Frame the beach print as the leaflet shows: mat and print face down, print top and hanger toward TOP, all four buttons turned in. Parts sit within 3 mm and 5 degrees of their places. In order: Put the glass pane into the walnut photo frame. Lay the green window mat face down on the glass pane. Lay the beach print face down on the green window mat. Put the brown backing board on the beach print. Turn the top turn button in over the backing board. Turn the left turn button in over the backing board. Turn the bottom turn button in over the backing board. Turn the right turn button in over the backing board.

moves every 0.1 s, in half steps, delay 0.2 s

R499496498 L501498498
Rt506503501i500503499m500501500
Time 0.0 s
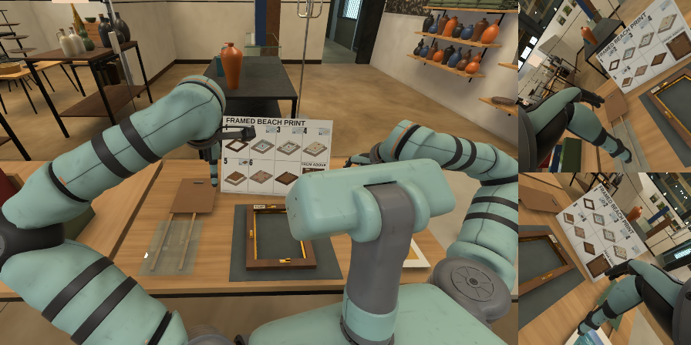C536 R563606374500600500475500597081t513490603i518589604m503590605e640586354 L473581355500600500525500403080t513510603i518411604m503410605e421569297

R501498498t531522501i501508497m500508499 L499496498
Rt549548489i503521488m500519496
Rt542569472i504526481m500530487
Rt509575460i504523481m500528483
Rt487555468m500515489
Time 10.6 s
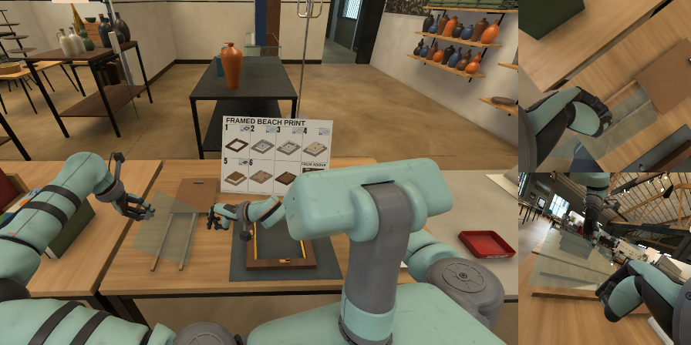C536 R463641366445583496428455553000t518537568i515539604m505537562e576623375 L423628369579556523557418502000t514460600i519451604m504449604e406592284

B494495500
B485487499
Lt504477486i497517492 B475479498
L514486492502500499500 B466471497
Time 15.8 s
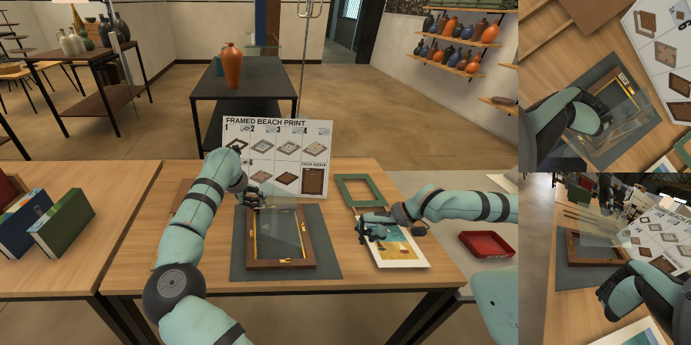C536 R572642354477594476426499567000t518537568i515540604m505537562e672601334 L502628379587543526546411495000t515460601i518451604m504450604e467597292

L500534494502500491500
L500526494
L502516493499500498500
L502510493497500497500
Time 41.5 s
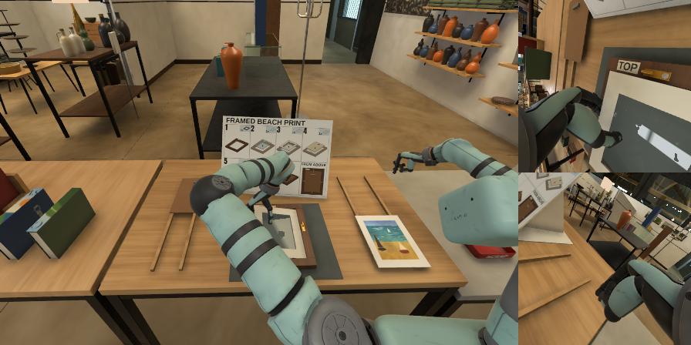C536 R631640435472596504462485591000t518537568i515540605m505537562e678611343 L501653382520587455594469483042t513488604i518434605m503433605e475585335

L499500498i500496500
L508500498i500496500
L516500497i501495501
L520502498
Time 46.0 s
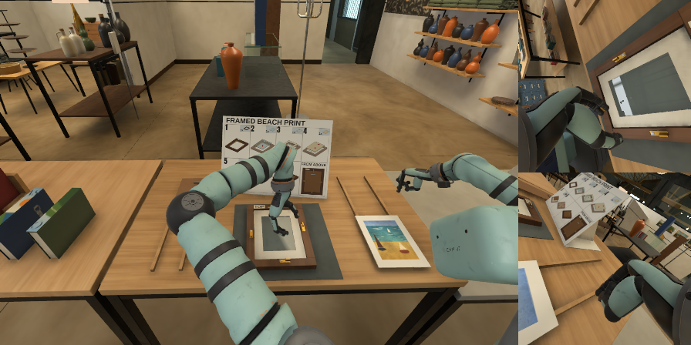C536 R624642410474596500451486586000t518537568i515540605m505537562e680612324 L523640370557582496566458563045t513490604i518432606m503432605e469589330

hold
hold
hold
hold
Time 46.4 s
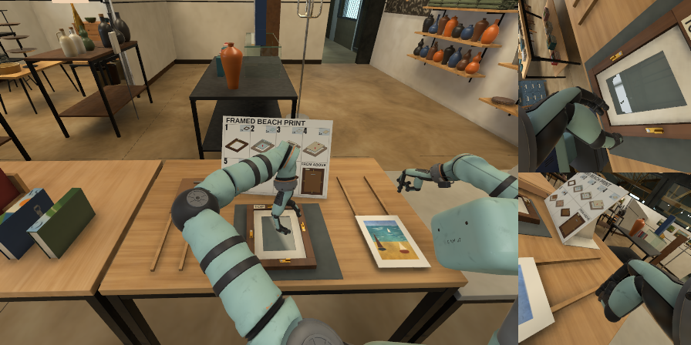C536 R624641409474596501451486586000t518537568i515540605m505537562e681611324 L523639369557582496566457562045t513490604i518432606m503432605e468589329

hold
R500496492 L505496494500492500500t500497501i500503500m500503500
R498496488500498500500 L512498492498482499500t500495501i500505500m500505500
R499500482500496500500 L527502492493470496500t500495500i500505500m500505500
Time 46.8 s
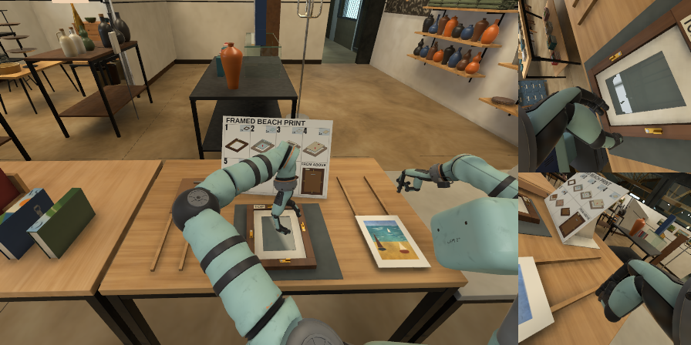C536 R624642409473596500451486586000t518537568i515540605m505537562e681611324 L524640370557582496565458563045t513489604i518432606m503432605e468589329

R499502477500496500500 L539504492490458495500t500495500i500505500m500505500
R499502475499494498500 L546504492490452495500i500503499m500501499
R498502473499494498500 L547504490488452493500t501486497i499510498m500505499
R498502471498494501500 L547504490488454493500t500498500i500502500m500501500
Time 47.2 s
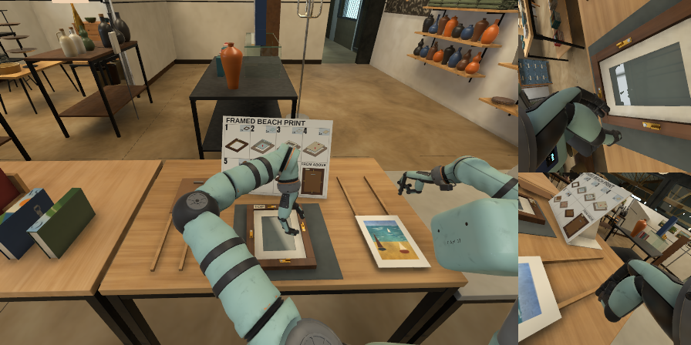C536 R624643405474597500449486585000t518537568i515540605m505537562e683611322 L530641369559581507545460580033t513484605i518438606m503438605e468593330

R498502471498494501500 L549502489489454493500t501490498i500507499m500504500
R500502473 L549502489488452493500t499505501i500496501m500499501
R500502473500496500500 L547504490485452492500
R498504473499494498500 L548504492485452492500
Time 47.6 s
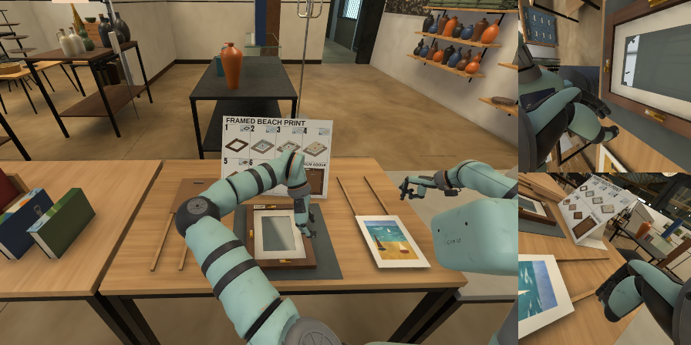C536 R624644400474597498445487583000t518537568i515540605m505537562e687612319 L541642368557579521512467593020t513476604i518445605m503441605e467598332

R498502473499494498500 L546504492485452492500
R498502473498494501500 L544504493485452492500
R498502473498494501500 L544504493483452491500t500501500e504512505
R498502471499494498500 L542504494480452489500
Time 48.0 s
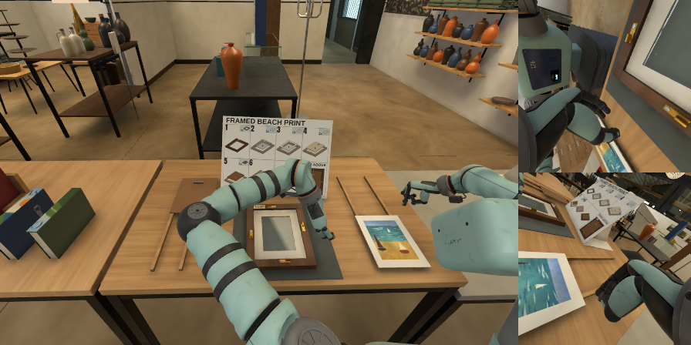C536 R623645394475597497442488581000t518537568i515540605m505537562e689612316 L551644367551580531476478595029t512481604i518440605m503439605e467602332

R498502471499496498500 L541504496480452489500
R498504473500496500500 L541504496479452486500
R498504473498494501500 L541506496476452484500
R498506471498494499500 L541506498475452480500
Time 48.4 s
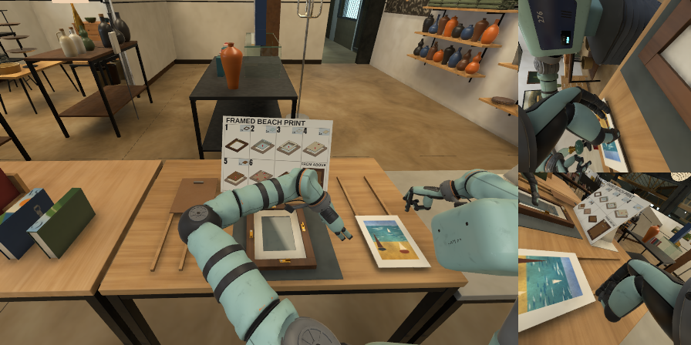C536 R623646389476597496439488579000t518537568i515540605m505537562e692612313 L560645366544582537442495581029t512482604i518440605m503439605e467605333

R498506471499494498500 L543506497474454477500
R499508469499494498500 L543506495471456473500
R499510469 L543506495470458469500
R497510470498494499500 L543506495471460465500
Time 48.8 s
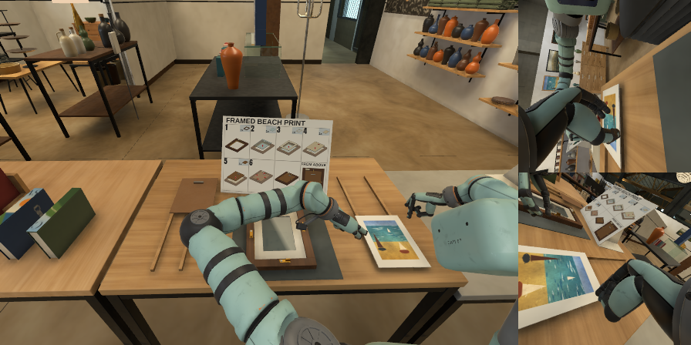C536 R623648383477597494436489576000t518537568i515540605m505537562e694612310 L570647366544583535418520554030t512482604i518440605m503439605e467609333

R497510470498494499500 L544508495469462461500
R500512471499494498500 L540510494471466461500
R498512473499494498500 L534510494476470463500
R497510478498496499500 L525508494482476470500
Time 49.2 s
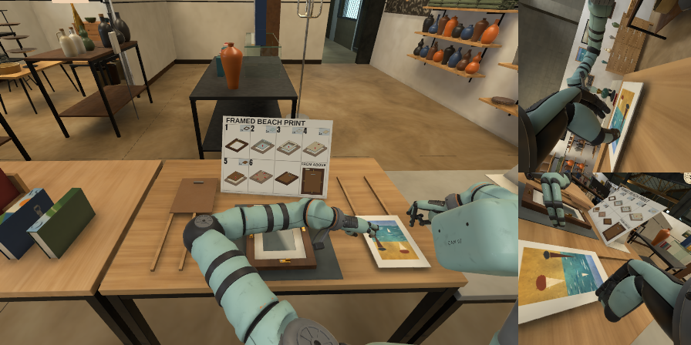C536 R622652376478597493433491574000t518537568i515540605m505537562e696612307 L580649365555578530417551521030t512482604i518440605m503439605e469614335

R499506484 L516506497489482478500
R499502490 L508504498494490487500
R498500494500498500500 L505502496498494492500
hold
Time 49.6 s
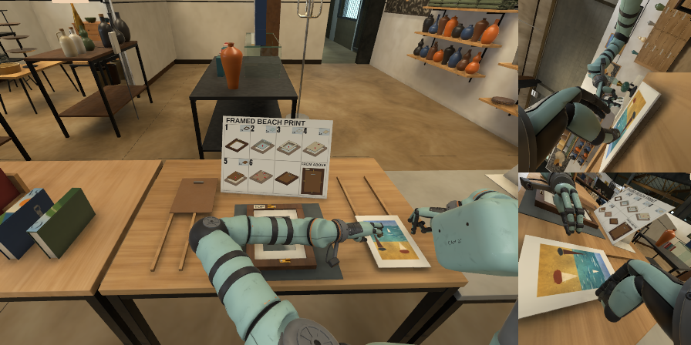C536 R622654372479597491431492572000t518537568i515540605m505537562e697612305 L585651365565570530427568500030t512482604i518440605m503439605e470617336

L501498496500500500500
L499496496
hold
R499498496
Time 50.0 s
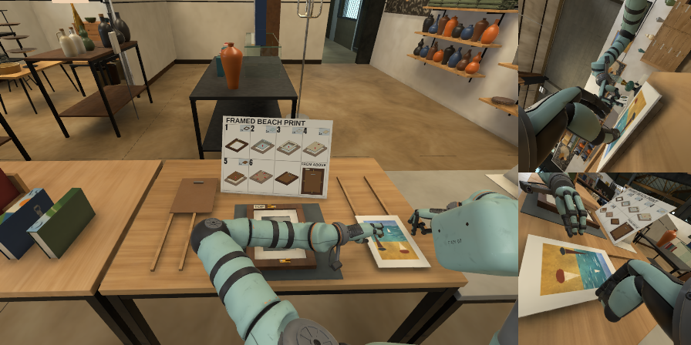C536 R622654372479597491430492571000t518537568i515540605m505537562e697613305 L585651365566569531428570499030t512482604i518440605m503439605e471617336

R499502496
R499508498 L499496498
R498510499 L499494498
R497510497 L499494498
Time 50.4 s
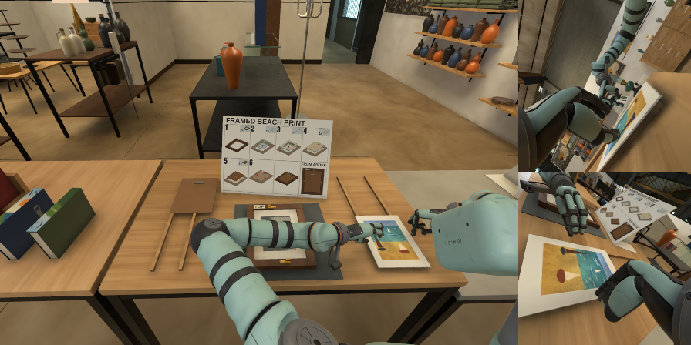C536 R622655372479597491430492571000t518537568i515540605m505537562e697613305 L585651365566569531428570499030t512482604i518440605m503439605e471617336

R499510496
R501508498
R501506498
hold
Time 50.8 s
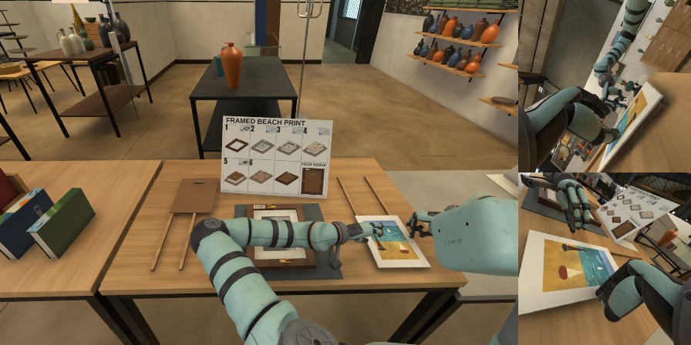C536 R622658372479597491431492571000t518537568i515540605m505537562e697614305 L585650365566569531428570499030t512482604i518440605m503439605e470617336

R502506499
R500506500
R499506498
R499506496i499502501
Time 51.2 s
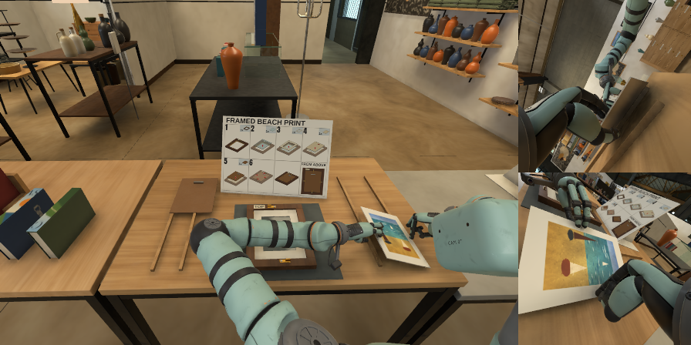C536 R622659372479597491431492571000t518537568i515539604m505537562e697615305 L585650365566569531428570499030t512482604i518440605m503439605e470617336

hold
Ri499503501
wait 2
Ri499504501
Ri499505501
hold
R499506498
Ri499504501
L510498499501498496500
Ri499506502 L518500499500498492500i501501499
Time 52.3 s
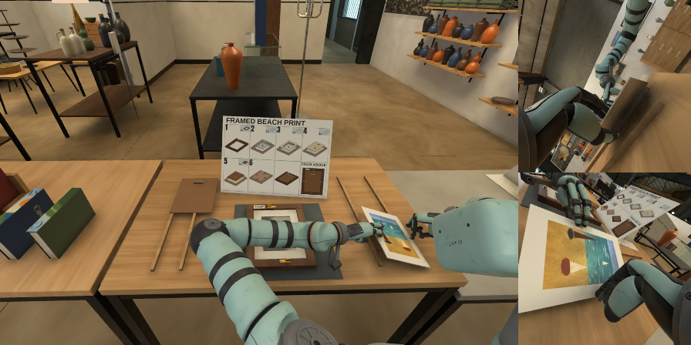C536 R622659372479597491431491571000t518537568i515538604m505537562e697615305 L585650365566569531428570499030t512482604i518439606m503439605e470617336

Ri498507502 L522500497500500492500
Ri499506502 L523498499502500491500
Ri499506502 L518492499501500489500
Ri498507502 L514484498502500491500
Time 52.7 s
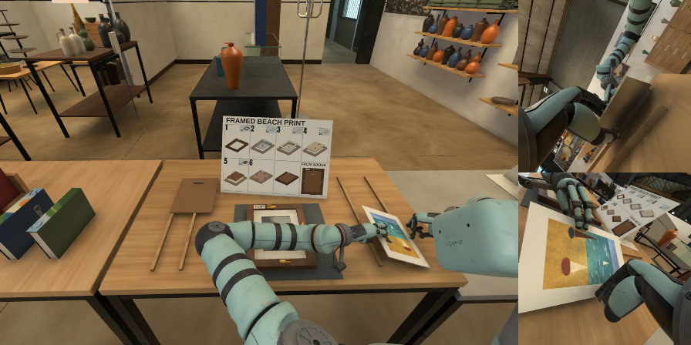C536 R622659372479597491431491571000t518537568i515538604m505537562e697615305 L589651365570564531433574498030t512482604i518440605m503439605e473623337

L512480498500500492500
Ri498508502 L510476499500500492500t500497500i499498501m500503500
L508474498500500492500t500495500m500506500
R497502497 L508474498500500492500
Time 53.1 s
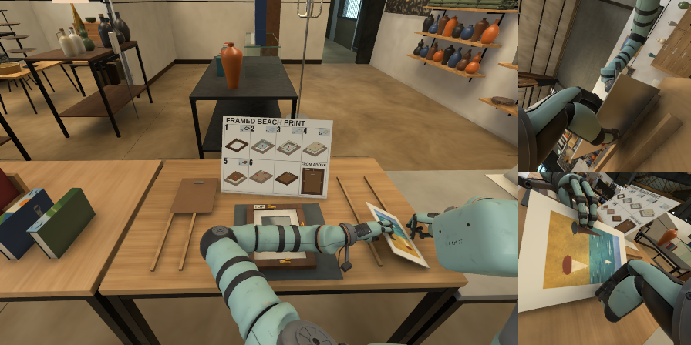C536 R623659372479597491431492571000t518537568i515539604m505537562e697615305 L592647365574560531438578498029t512481604i518439605m503440606e475626338

Ri498508502 L503484497t501492499i500507499m500503499
L501492498t502481494i500516496m500506497
Lt503471488i499522493m501510496
Lt502478490i499515495
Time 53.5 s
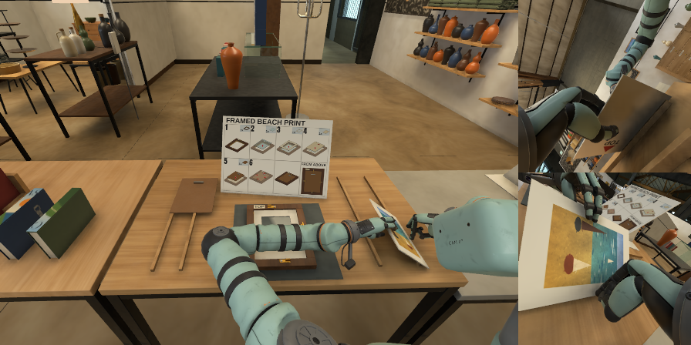C536 R623659372479597491431492571000t518537568i514540604m505537562e697615305 L594644365576557531440580498013t513471603i518445604m503445605e475627338

Lt502486493i500511496m500506498
Lt502484491i500514494m500506498
Lt503482490i500516493m500508497
Lt503481489i499517493m500509497
Lt503480489m500509497
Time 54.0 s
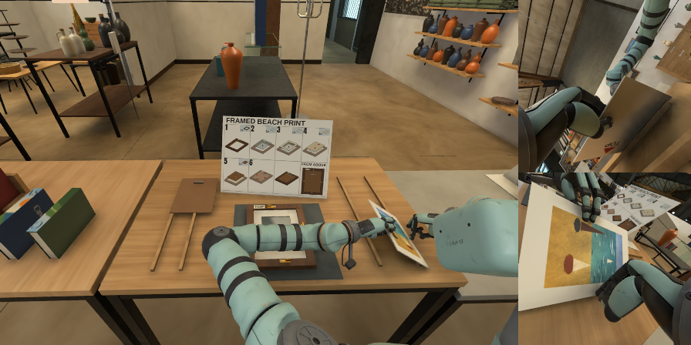C536 R623659372479597491431492571000t518537568i514540605m505537562e697615305 L594644365576557531440580498000t514461600i518452603m504451603e475627338

R498500499 Lt502478488i495517493m500509497
R506488498i498508502e500490500 Lt503477487i500517492
R516474499 L498496499i500518491m501510496
R523458499i500501500 L499492498t504476486i498519491
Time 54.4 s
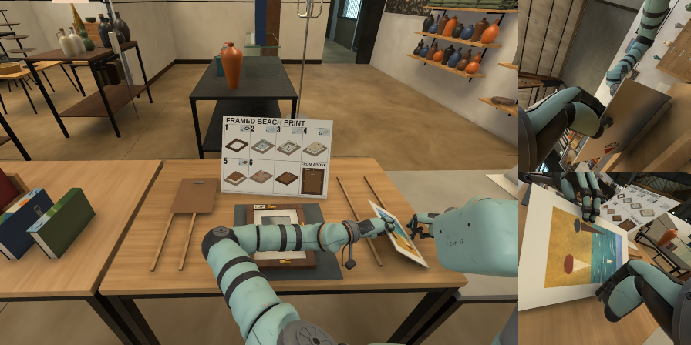C536 R623659372479597491430492571000t518537568i514541605m505537562e697614305 L594644365576557531440580498000t513462601i518453604m503452604e475627338

R524448497i501496499 L501488496
R524448497i501495499 L499476496
R525448499 L499464496
R525446499 L499456496e502456506
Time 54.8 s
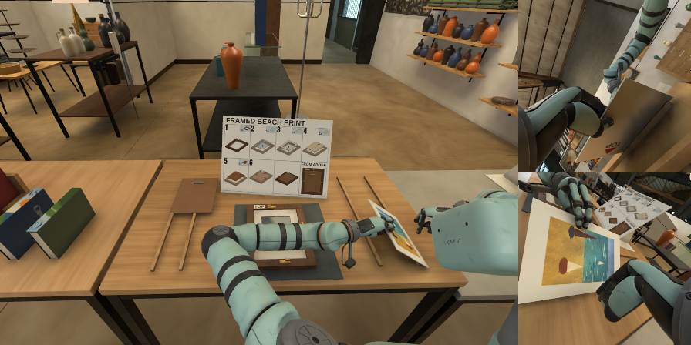C536 R628651372479597491431492571000t518537568i514542605m505537562e699609301 L594642365576557531440580498000t514462601i517453604m503452604e475624338

R523450499 L499452498
R512468498 L499452498
L499456498
L499466496i499520489m501510495
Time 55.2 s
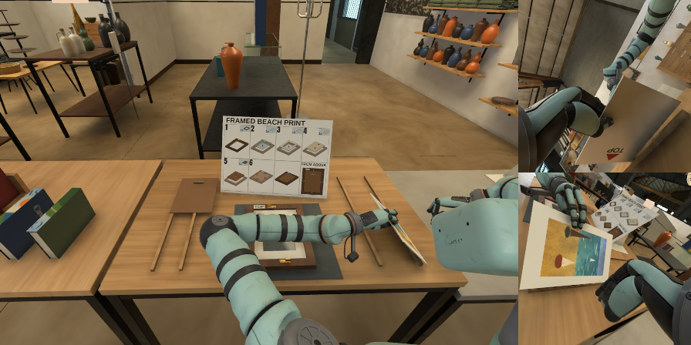C536 R633640372479597491431492571000t518537568i515540605m505537562e699605299 L594633365576557531440580498000t514461601i517453605m503453605e475614339

L499478496
L499488498
hold
hold
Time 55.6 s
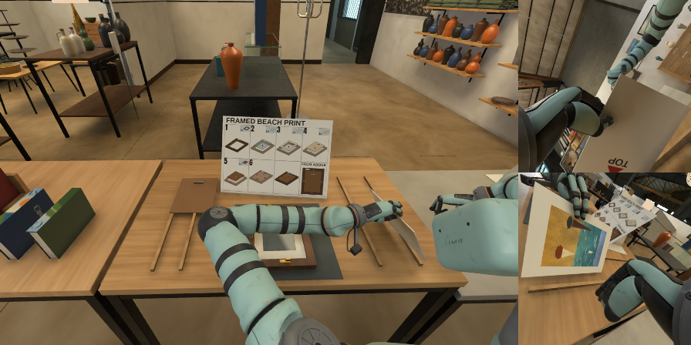C536 R634640372479597491430492571000t518537568i515540605m505537562e699605299 L594627365576557531440580498000t514460601i518452605m505452605e475610339

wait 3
R498498499
hold
hold
Lt503478487m499511494
hold
L499486496
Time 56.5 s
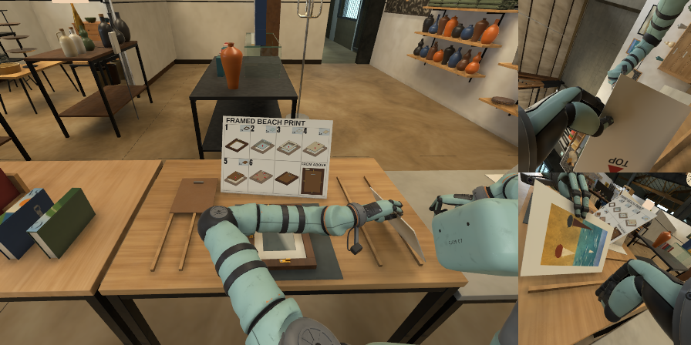C536 R633640372479597491431492571000t518537568i515540605m505537562e699605299 L594627365576557531440580498000t514461601i518452605m504453605e475610339

L497466497
L499454496
L499454496
L499462496
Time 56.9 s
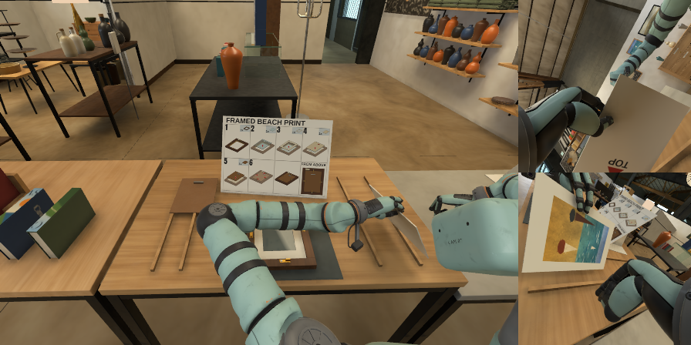C536 R633640372479597491430492571000t518537568i515540605m505537562e699605299 L594622365576557531440580498000t514461601i518452605m502453605e475605338

L499476498
L499486498
hold
hold
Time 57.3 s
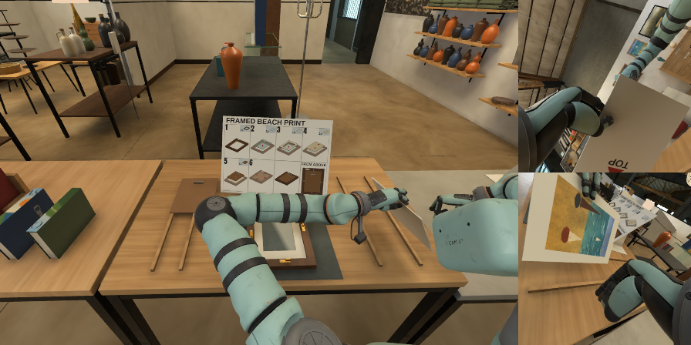C536 R633640372479597491431492571000t518537568i515540605m505537562e699605299 L594617365576557531440580498000t514461601i518452605m502453605e475601338

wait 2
L493496498502500506500t503479487i498521488
R498496501 L482492501503500516500
R498496501501502498500 L466488504502502533500
R499498502 L450484507499502546500
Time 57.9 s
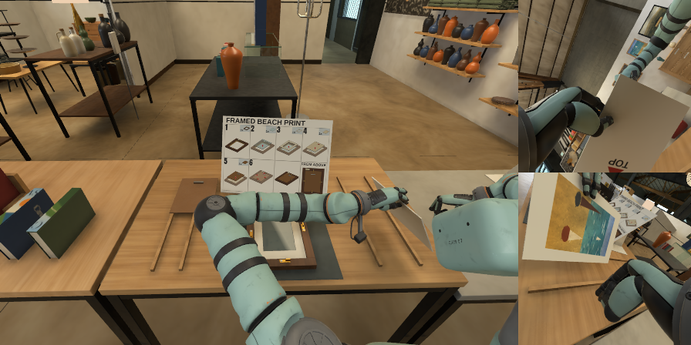C536 R633640372479597491430492571000t518537568i515540605m505537562e699605300 L592617365574560531438578498000t514461601i518452605m502453605e474597336

R499498502501502498500 L442478507497504551500
R497498503 L437478507495504554500e506410452
R497498503501500496500 L433480508493502554500
R497498505503500495500 L429484507494498556500
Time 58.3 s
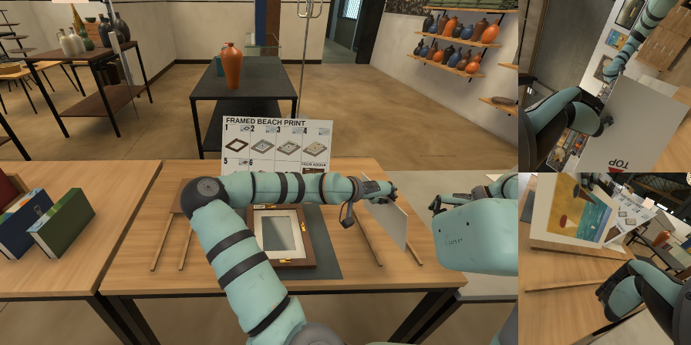C536 R633640373481598492431493572000t518537568i515540605m505537562e699605300 L581614367551581529415553500000t514461601i518453604m502453605e473575326

R497498505503502497500 L423488507495496560500
R499498504501502498500 L418490504496496564500t502479488
R499498504501502498500 L413498503496498564500e523466485
R497498505503502497500 L413508503496502564500e518488503
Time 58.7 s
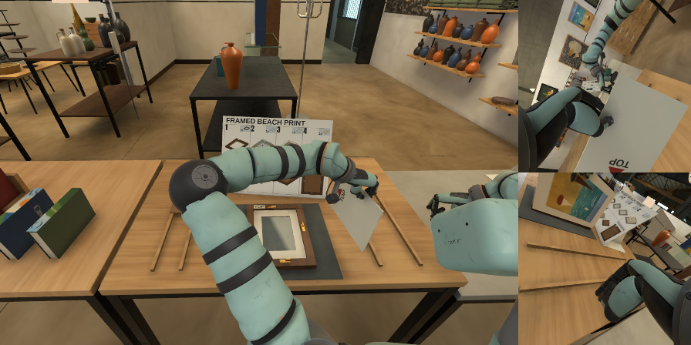C536 R633641375483598493432493573000t518537568i515540605m505537562e698605302 L564613369513596526401514498000t514461601i518452604m502453605e476562317

R497498505503502495500 L414518507494508564500e518500518
R497498505 L416526507489512562500e528500523
R497498503501502498500 L422528505482516558500e533502527
R499498502 L430526504478518553500e541502531
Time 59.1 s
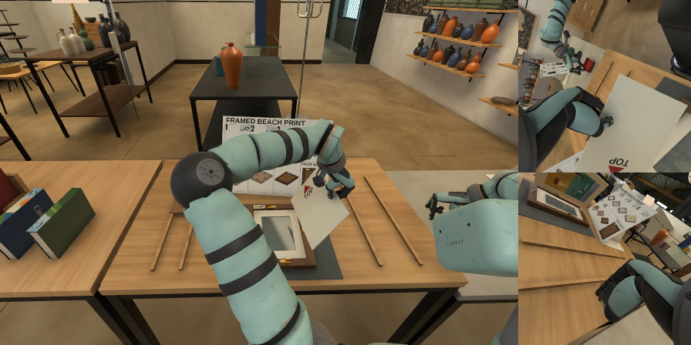C536 R633641376486599494432494574000t518537568i515540605m505537562e698605303 L543616371469592523405468502000t514461601i518453604m502453605e479560318

L447520504477514542500
L465512500480510531500
R498496499501500498500 L479506498487506521500
L487502500495502510500e513506515
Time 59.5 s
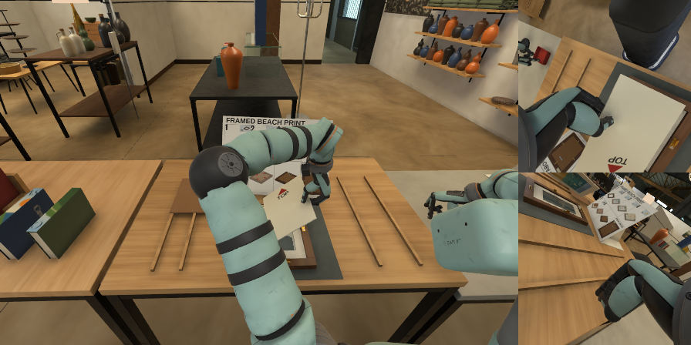C536 R633641377486599495433495574000t518537568i515540605m505537562e697606303 L529621372442580515422440519000t514461601i518453604m502453605e486560322

L494500500497502505500e504510513
hold
R499498498
hold
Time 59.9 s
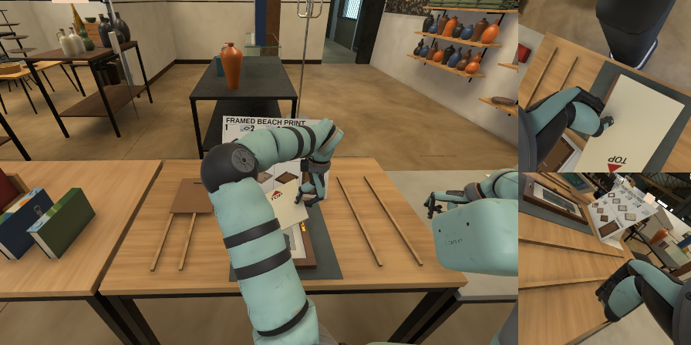C536 R633641378488599495433495574000t518537568i515540605m505537562e697605304 L526621372436576513428435524000t514461601i518453604m502453605e487561324

L499500496
L499516496502498501500
L499534498
L498542501502500501500
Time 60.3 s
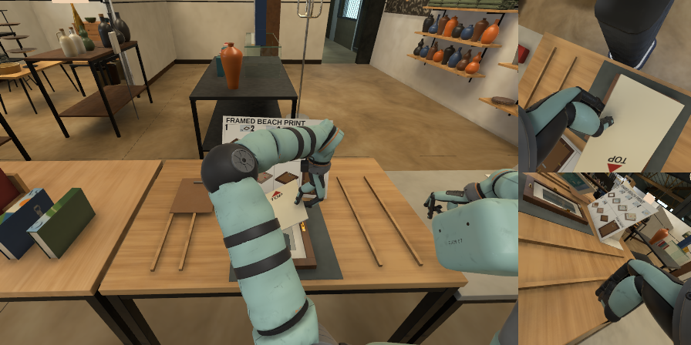C536 R633641377487599495433495574000t518537568i515540605m505537562e697605304 L526623372436576513428435523000t514461601i518453604m502453604e486561324

L498544501503500503500t502479488m502511493
L499540498503498503500
L499534498
L499526498i498521488m499510495
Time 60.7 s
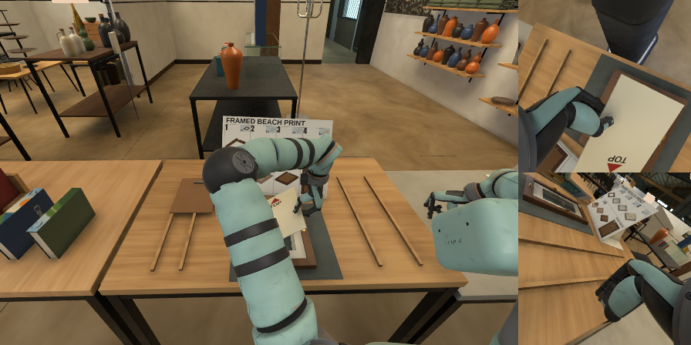C536 R633641378488599495433495574000t518537568i515540605m505537562e697605304 L526633372434574513429433522000t514461601i518453604m505453604e487565327

L499520498
L500514500502500501500
L499508502505500503500
L500508500505500503500
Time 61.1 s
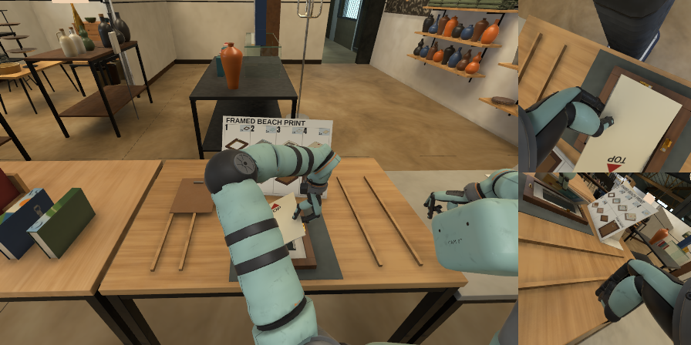C536 R633641378488599495433495574000t518537568i515540605m505537562e697605304 L526638372434574514429432521000t514461601i518453604m503454604e487567329

L501512496507502504500
L500516492512500505500m502510494
L500518487514500504500
L501516489512500505500
